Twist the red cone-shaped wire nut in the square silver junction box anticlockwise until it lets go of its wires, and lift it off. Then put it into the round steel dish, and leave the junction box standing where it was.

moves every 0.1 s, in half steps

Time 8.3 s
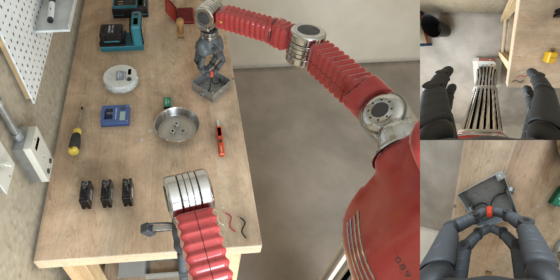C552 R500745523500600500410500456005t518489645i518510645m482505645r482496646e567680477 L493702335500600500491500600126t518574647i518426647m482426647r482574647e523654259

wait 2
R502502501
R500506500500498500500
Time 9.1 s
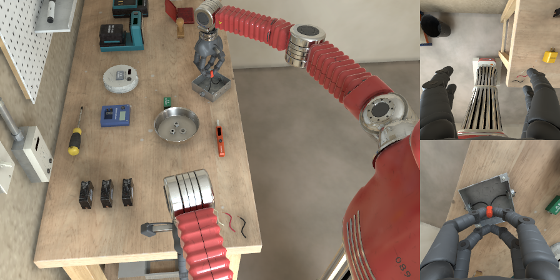C552 R499746523500600500419500441006t519489644i518510645m482505645r482496646e566680477 L493702335500600500491500600126t518574647i518426647m482426647r482574647e523654259

R493504490502426501500
R492504487502412501500
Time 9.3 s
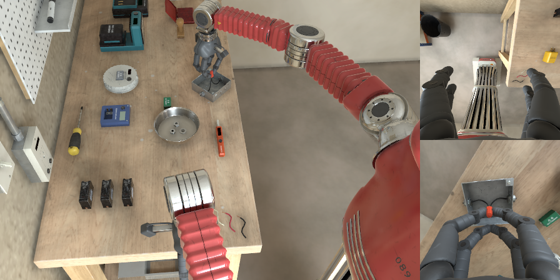C552 R498746522500600500437500423006t519489645i518510645m482505645r482496646e566680477 L493702335500600500491500600126t518574647i518426647m482426647r482574647e523654259

R494504485500400500500
R496504482500390500500
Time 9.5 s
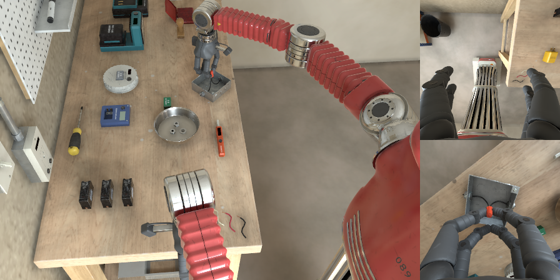C552 R498745521500600500466500406006t519489644i518510645m482505645r482496646e567680477 L494702335500600500491500600126t518574647i518426647m482426647r482574647e523654259

R499504482500384500500
R504504481500382500500
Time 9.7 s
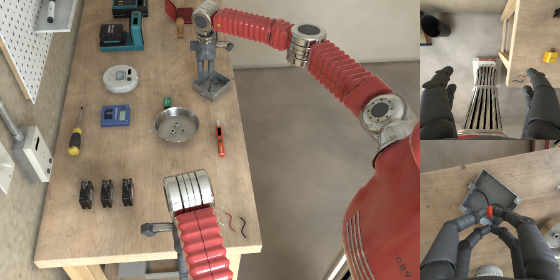C552 R497745519500600500496500400006t519489644i518510645m482505645r482496646e568680477 L493702335500600500491500600126t518574647i518426647m482426647r482574647e523654259

R508502483500386500500
R509502484500386500500
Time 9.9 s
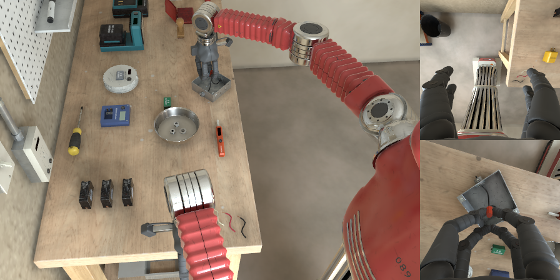C552 R498745517500600500544500410005t519489644i518510645m482505645r482496646e570679478 L493702335500600500491500600126t518574647i518426647m482426647r482574647e523654259

R514502485499384502500
R516502489499386502500
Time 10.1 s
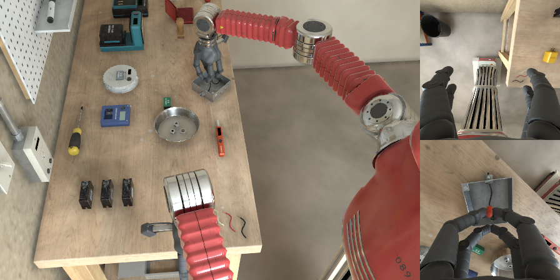C552 R499745515500600500577500436005t519489644i518510645m482505645r482496646e572677479 L493702335500600500491500600126t518574647i518426647m482426647r482574647e523654259

R518502493500386500500
R520502497500384500500
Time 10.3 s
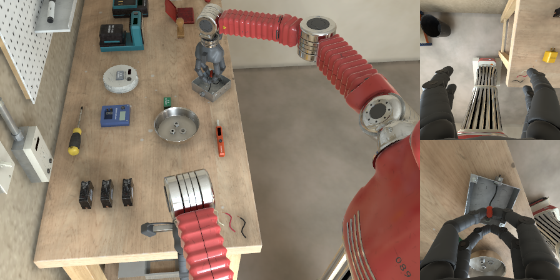C552 R501745515500600501596500471005t519489644i518510645m482505645r482496646e575676480 L493702335500600500491500600126t518574647i518426647m482426647r482574647e523654259

R520502500498386499500
R519502504498384499500
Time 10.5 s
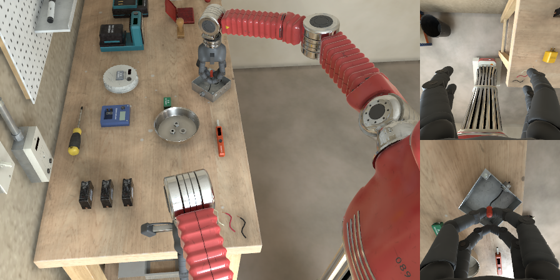C552 R503745515500600501599500511005t519489644i518510645m482505645r482496646e577674481 L493702335500600500491500600126t518574647i518426647m482426647r482574647e523654259

R518502506497386500500
R516502509499388502500
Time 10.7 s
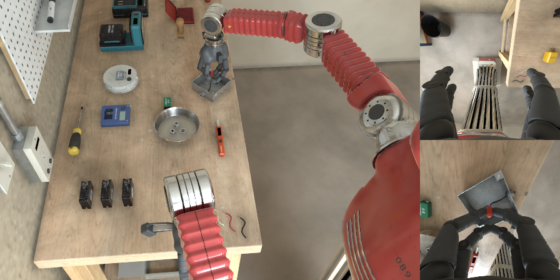C552 R504745515500600500592500540005t519489644i518510645m482505645r482496646e578673481 L493702335500600500491500600126t518574647i518426647m482426647r482574647e523654259

R513502512500390500500
R511502516500388500500
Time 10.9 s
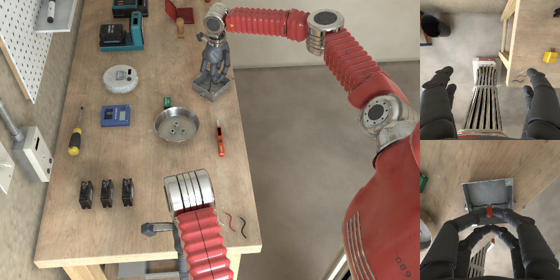C552 R506745516500600501563500578005t519489644i518510645m482505645r482496646e579672482 L494702335500600500491500600126t518574647i518426647m482426647r482574647e523654259

R508502516498388499500
R505502516498392499500
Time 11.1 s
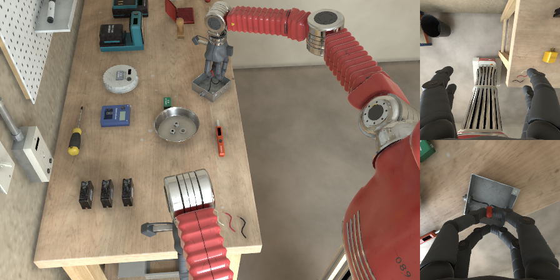C552 R507745518500600500528500596005t519489644i518510645m482505645r482496646e579672482 L493702335500600500491500600126t518574647i518426647m482426647r482574647e523654259

R501502518500390500500
R498502516500392500500
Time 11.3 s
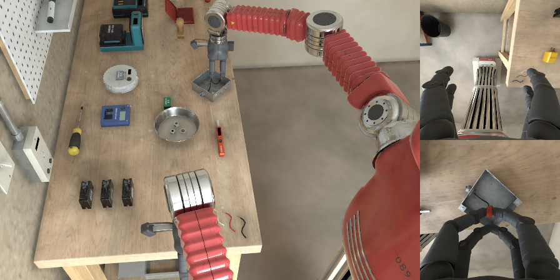C552 R507745519500600500499500600005t519489644i518510645m482505645r482496646e579673481 L493702335500600500491500600126t518574647i518426647m482426647r482574647e523654259

R495502514500402500500
R494502511501416498500t500523488i501466479m500465476r500536475
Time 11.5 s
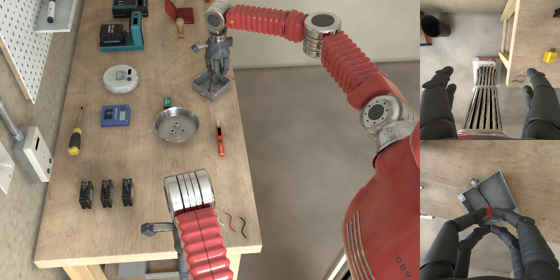C552 R506745521499600500456500590005t519489644i518510645m482505645r482496646e577674481 L493702335500600500491500600126t518574647i518426647m482426647r482574647e523654259

R495500506501442498500t500511495i500482492m500481490r500519490
R498498503t500500499i500499500m500499500r500501500
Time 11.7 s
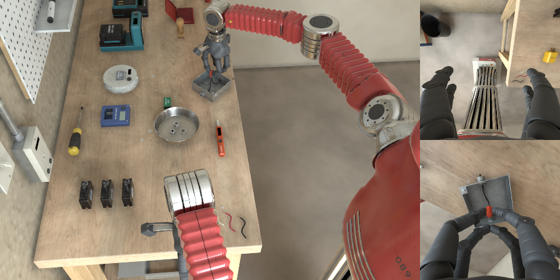C552 R506745522500600500437499577006t519489645i518510645m482505646r482496646e576675480 L493702335500600500491500600126t518574647i518426647m482426647r482574647e523654259

R501498498498506499500t500499500i500501500m500501500r500499500
R505498494500534500500
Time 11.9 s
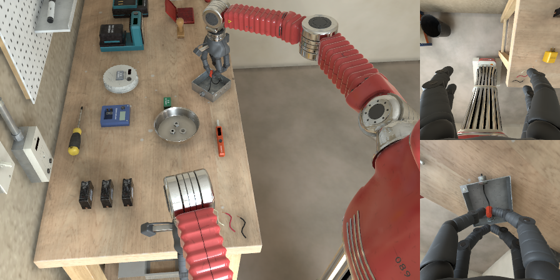C552 R506745522500600500437500577009t519487645i518512646m482507646r482494647e576676480 L493702335500600500491500600126t518574647i518426647m482426647r482574647e523654259

R507496490500564500500t500500499m500500499r500500499
R508498486500588500500t500499499i500501499m500500499r500500499
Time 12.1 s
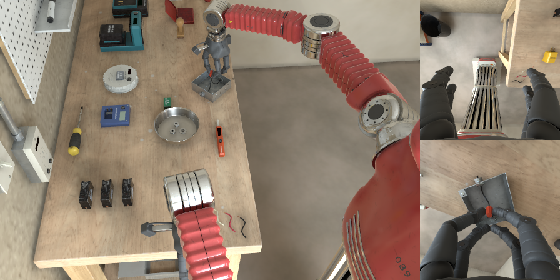C552 R506745521500600500454500589011t519486645i518513646m482508646r482493646e577675481 L493702335500600500491500600126t518574647i518426647m482426647r482574647e523654259

R506498485500602500500t500495500i500505500m500505500r500495500
R503498482500606500500t500492501i500507500m500509500r500491500
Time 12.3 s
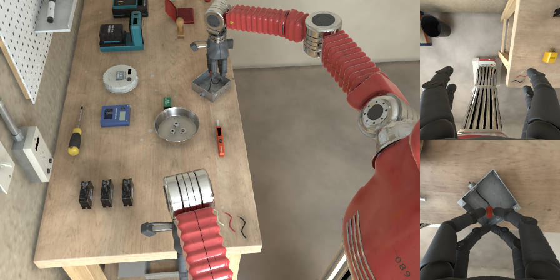C552 R507745520500600500489500599014t519485644i518514645m482509646r482493646e578673481 L493702335500600500491500600126t518574647i518426647m482426647r482574647e523654259

R499498482500604500500t500493502i500506501m500510501r500489501
R496498482500608500500t500497501i500503501r500491500
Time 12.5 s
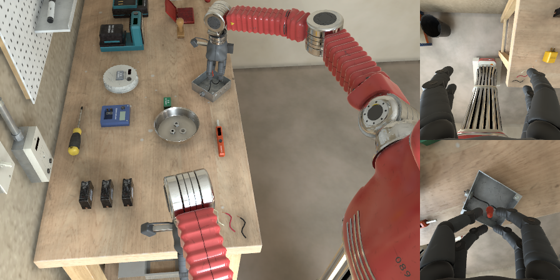C552 R507745518500600500526500596023t519479645i518519646m482515646r482486646e579673481 L493702335500600500491500600126t518574647i518426647m482426647r482574647e523654259

R494496485500606500500t500500501m500505500
R492496487500606500500t500502501m500502500r500497500
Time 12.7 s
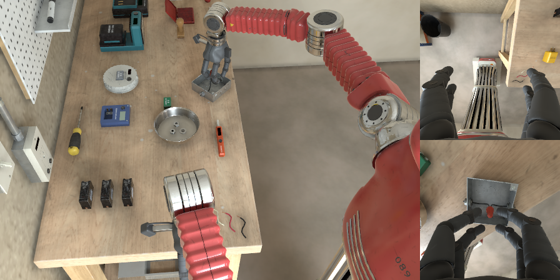C552 R506745516500600500560500580025t519479646i518520646m482518646r482482646e579673482 L493702335500600500491500600126t518574647i518426647m482426647r482574647e523654259

R488496489500608500500
R484498491500612500500
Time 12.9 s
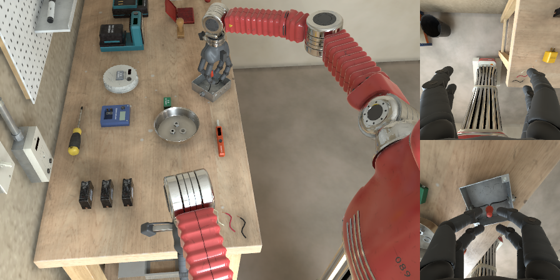C552 R505745515500600500586500551024t519480647i518520646m482519646r482481646e578673481 L493702335500600500491500600126t518574647i518426647m482426647r482574647e523654259

R482498494500614500500
R481498499500614500500
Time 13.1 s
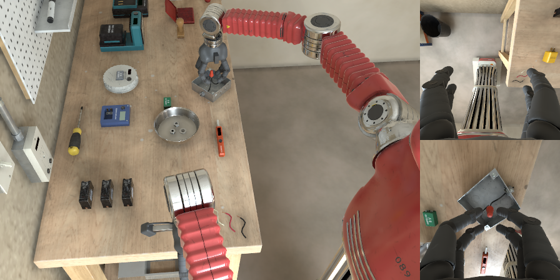C552 R503745514500600500599500514023t519480647i518520646m482519646r482481646e577675481 L493702335500600500491500600126t518574647i518426647m482426647r482574647e523654259

R483498502500618500500e478508493
R484498505502618501500e480508493
